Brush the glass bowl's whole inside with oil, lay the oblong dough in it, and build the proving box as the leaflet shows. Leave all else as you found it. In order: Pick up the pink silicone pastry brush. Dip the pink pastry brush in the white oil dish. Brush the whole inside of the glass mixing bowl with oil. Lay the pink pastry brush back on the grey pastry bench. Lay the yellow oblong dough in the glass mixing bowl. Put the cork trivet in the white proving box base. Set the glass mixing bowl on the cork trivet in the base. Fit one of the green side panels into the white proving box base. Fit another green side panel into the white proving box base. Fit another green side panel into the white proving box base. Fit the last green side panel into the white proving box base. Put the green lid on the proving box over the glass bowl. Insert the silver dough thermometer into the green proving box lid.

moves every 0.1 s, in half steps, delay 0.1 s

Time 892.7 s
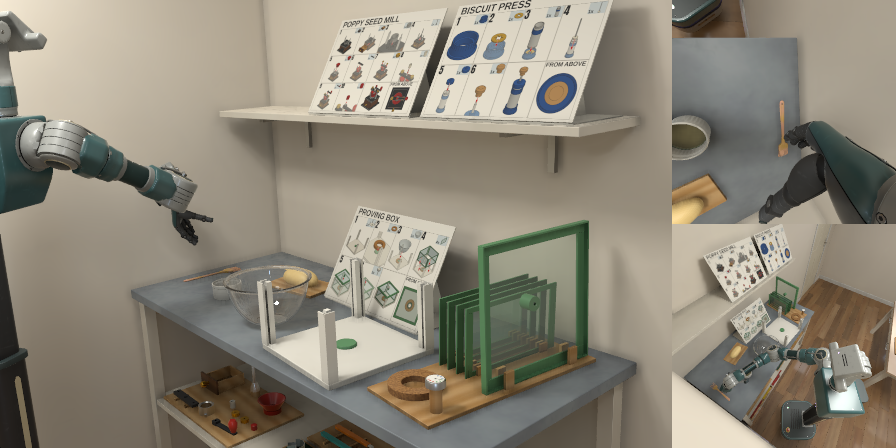C513 R383630807578562509441570539096t515489623i521603625m504604625r488605621l472603603e384580720

R532500487516534512500
R532500487516534514500
R534502485514534514500
R534502487514534512500
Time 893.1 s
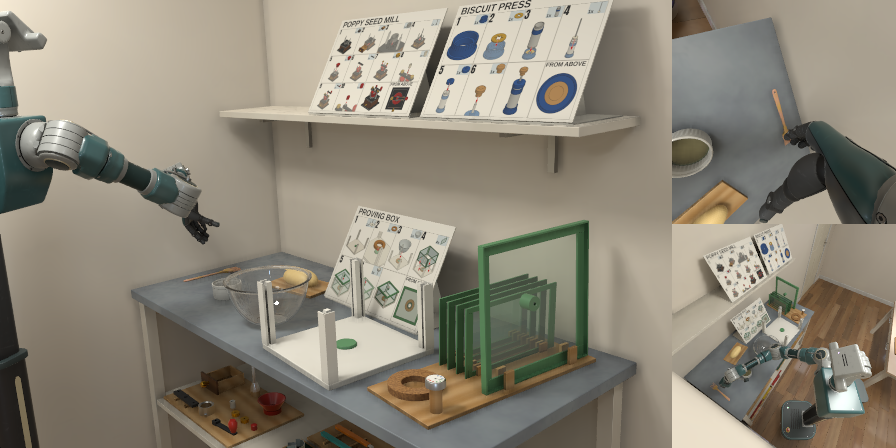C513 R391631804573568497447559561096t515490623i521604625m504604625r488605621l472603603e387582715

R534502487516534512500
R532500485516534512500
R534500485516534514500
R534500485516532514500
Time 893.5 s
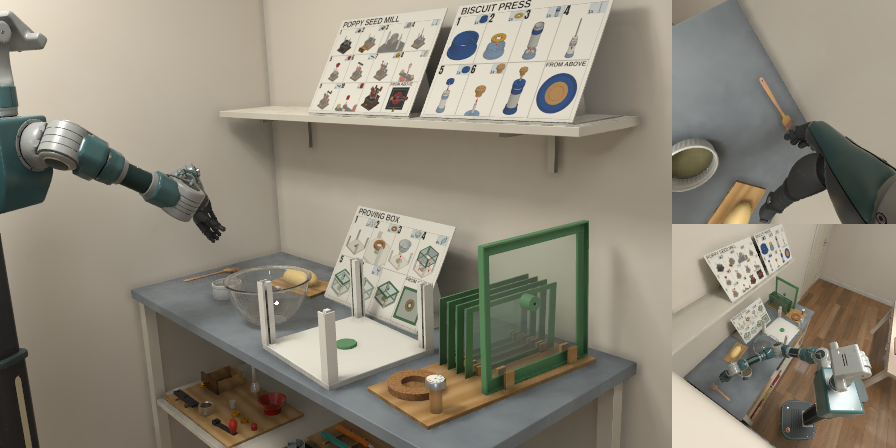C513 R398632801565575488460547578096t515490623i521604625m504604625r488605621l472603603e390584710

R534502485514532512500
R534502485514534512500
R534500487516534512500
R534500485516534512500
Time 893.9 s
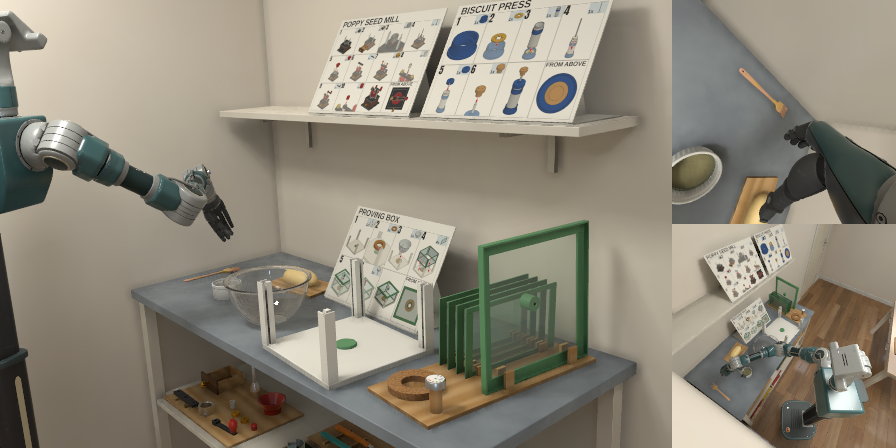C513 R405632798553583482476535591096t515490623i521604625m504604625r488605621l472603603e392585705

R534502483516534514500
R534502485516534514500
R536500484514534512500
R536500484514534512500
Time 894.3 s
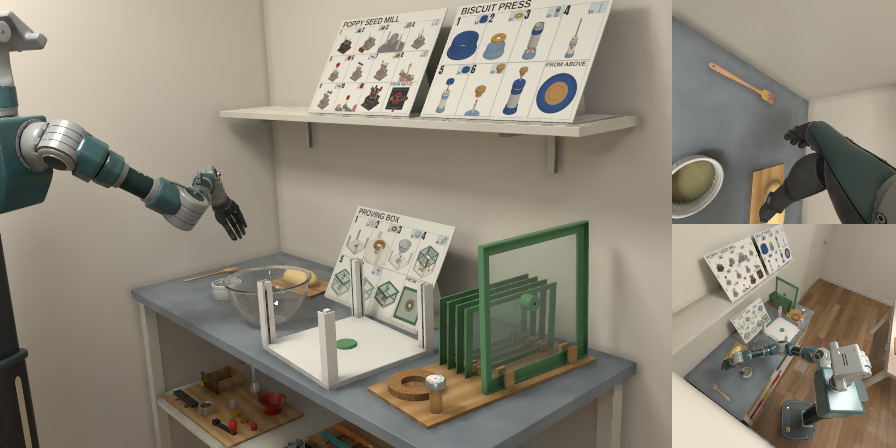C513 R412633795541589481497522597096t515490623i521604625m504604625r488605621l472603603e393587700

R534502483516534512500
R534502483516534514500e509502478
R534502483514532514500
R536500482514534512500
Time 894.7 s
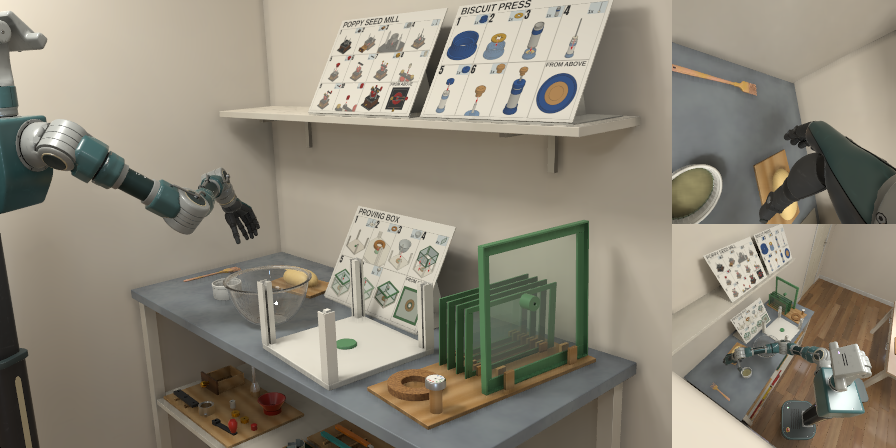C513 R420634792527595483519512597096t515490623i521604625m504604625r488605621l472603603e395588695

R534504483516534512500
R536502482516534512500
R535502480516534512500
R534502481514534514500
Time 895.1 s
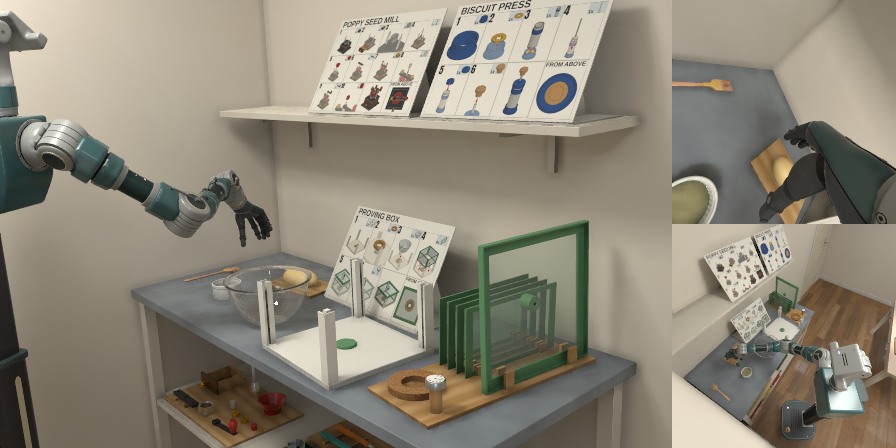C513 R427635788515598488542505591096t515490623i521604625m504604625r488605621l472603603e396590691

R532502483516532514500
R534502483516534512500
R534502481514534512500
R534502481514534512500
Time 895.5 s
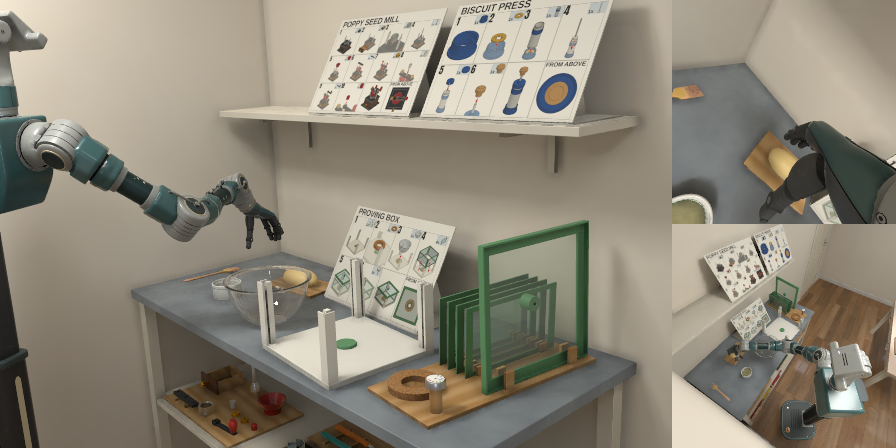C513 R434636785503600497562500578096t515490623i521604625m504604625r488605621l472603603e396591687

R534502483516534512500
R534504481516534512500
R530502483514532512500
R528502484512528510500
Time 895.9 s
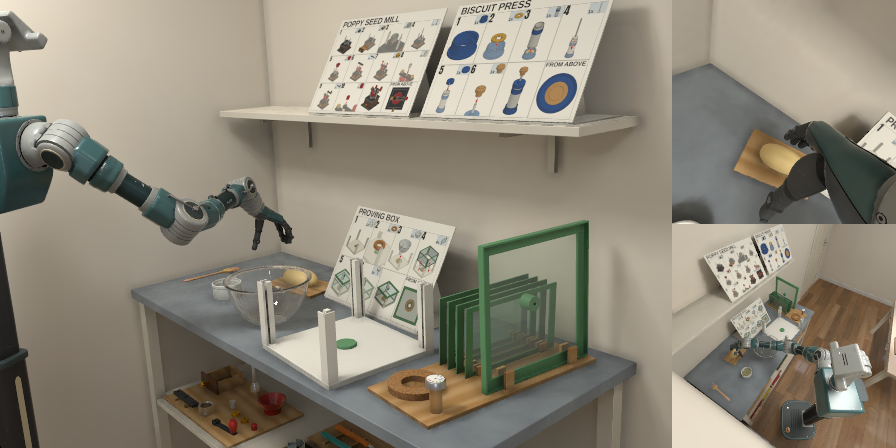C513 R441637782495600509579499561096t515490623i521604625m504604625r488605621l472603603e395593685

R520502487509522509500
R513500490507516507500
R505498495505510503500
hold
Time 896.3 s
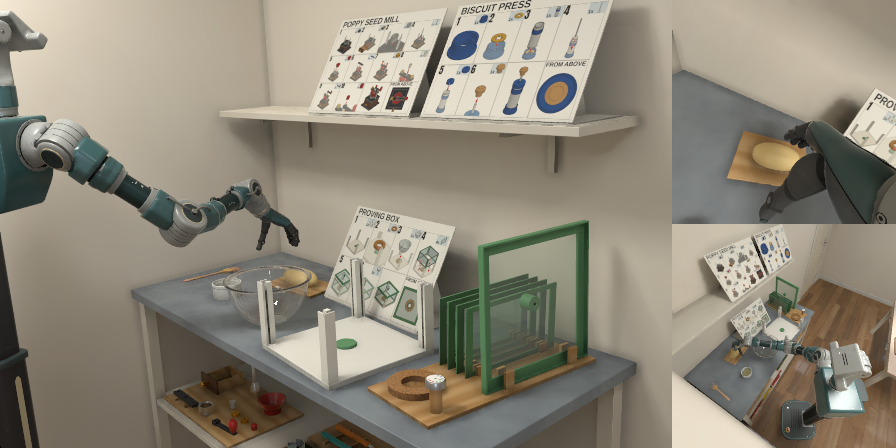C513 R446637780491598516588501548096t515490623i521604625m504604625r488605621l472603603e394594684

R498498498
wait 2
B499498501
B498493504
B496485509
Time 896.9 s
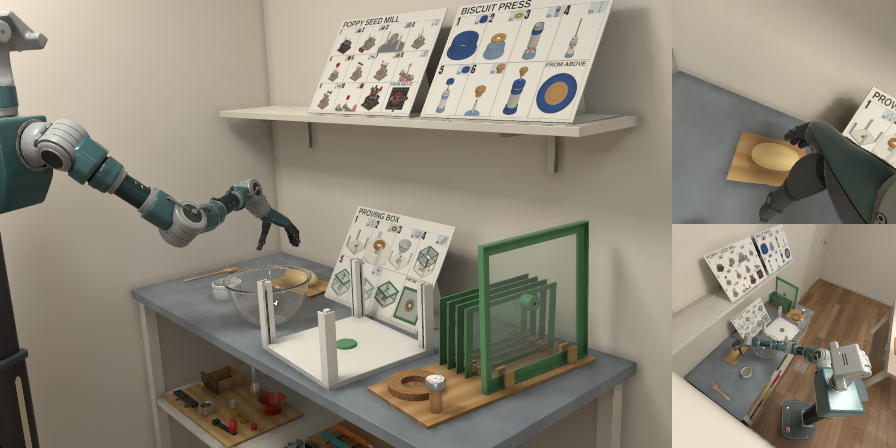C513 R446637780491598516588500548096t515490623i521604625m504604625r488605621l472603603e394594684

B493477515
B491469519
B489463523
B488457526
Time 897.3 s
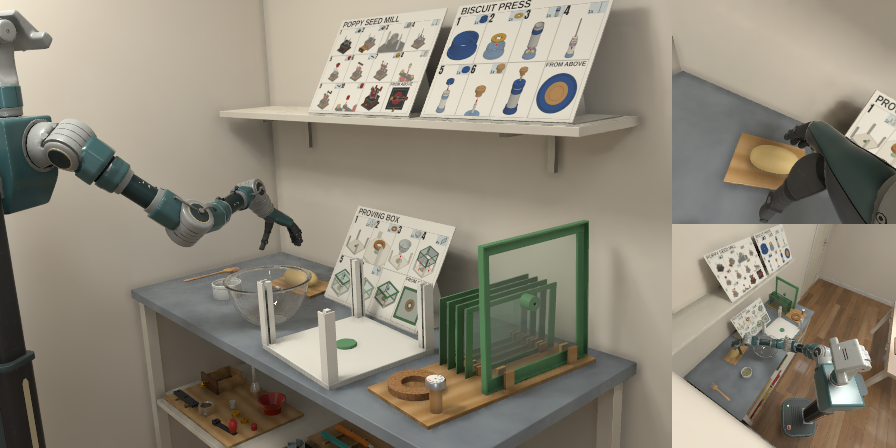C513 R449637781490598516586500551096t515490623i521604625m504604625r488605621l472603603e401594682

B487454528
B487452530
B486451530
B486451530
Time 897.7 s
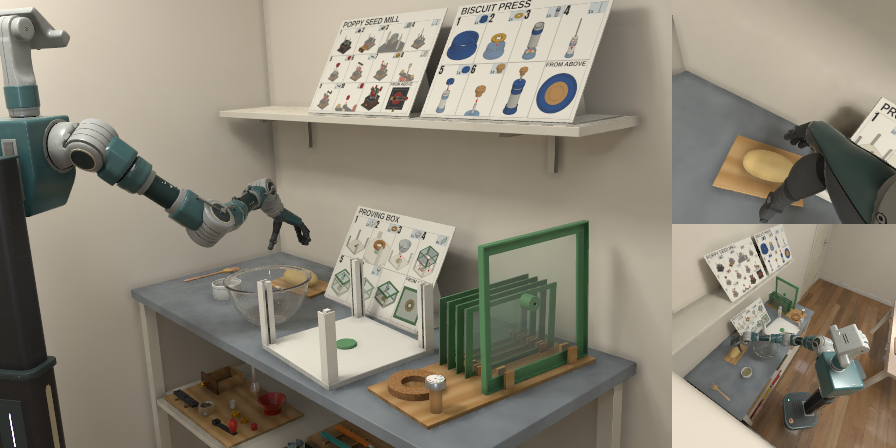C513 R455637781489598515582500557096t515490623i521604625m504604625r488605621l472603603e415594680

B487454529
B488457527
B489462524
B491467520
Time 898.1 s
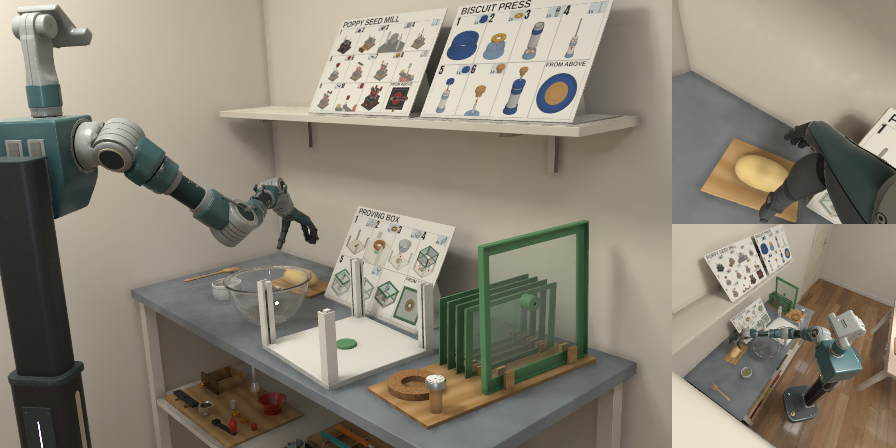C513 R461637783488598514577500564096t515490623i521604625m504604625r488605621l472603603e429594678

B493474516
B495481512
B497490507
hold
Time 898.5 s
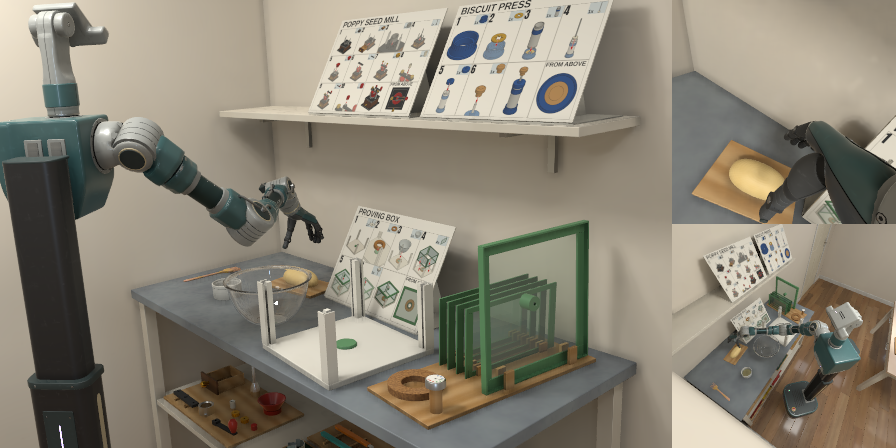C513 R465637784487598514573500568096t515490623i521604625m504604625r488605621l472603603e438594678

hold
R491506497 B500500500
R490518498
R492542499
